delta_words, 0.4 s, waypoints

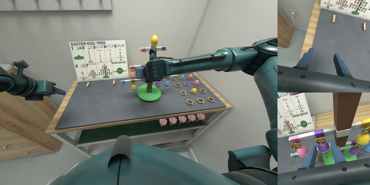R 28 280 434, -14 58 80, 98 0 17, 39. L -399 314 314, -8 82 56, 99 0 14, 56. Base. Camera 1340, 0 70 71, 100 0 0

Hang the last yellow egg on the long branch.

R right 32 down 4 near 41 tipaway 0 L near 1
